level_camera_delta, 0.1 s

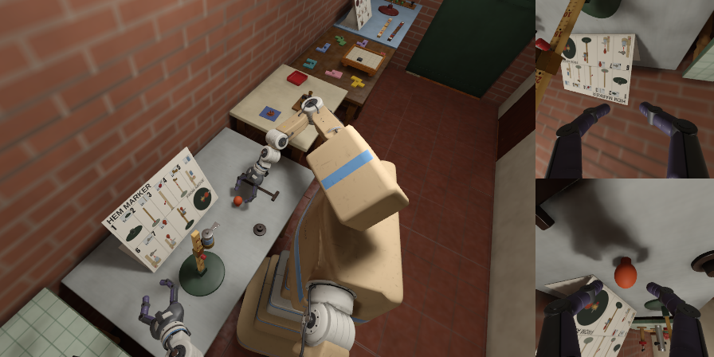R -4 1048 694, -46 82 -34, 60 1 -80, 63, tips 0 -40 146, 0 40 146. L -230 846 209, -54 45 71, -67 28 -68, 42, tips 0 29 146, 0 -29 146. Base. Camera 1121, 9 79 60, 99 -11 0

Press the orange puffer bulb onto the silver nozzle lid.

R491515493500500500491t500505500i500495500 L500500500500500500501t500500500i500500500 B500500500
